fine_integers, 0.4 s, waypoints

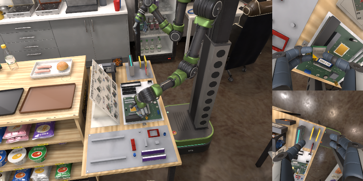R 392 -315 295, 0 0 -100, -91 -41 0, 65, tips 0 -42 145, 12 40 146, -12 40 146. L 494 403 66, 5 -4 -100, 47 -88 6, 24, tips 0 20 129, 12 -21 130, -12 -20 131. Base. Camera 577 1327 1068, -6 -75 -65, -99 11 -4
39155,-31549,29451,26347,-17092,12,6521,0,-4193,14536,1152,4039,14647,-1151,4039,14647,49368,40326,6639,30000,7565,606,2395,0,2045,12891,1151,-2073,13010,-1152,-2047,13065,0,0,0

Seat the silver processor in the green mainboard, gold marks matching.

39150,-31590,29435,26340,-17063,13,6543,0,-4238,14509,1152,4073,14650,-1151,4073,14650,52632,32009,4598,30647,1098,710,909,0,1742,12769,1152,-1928,12958,-1151,-1765,13005,4,11,0
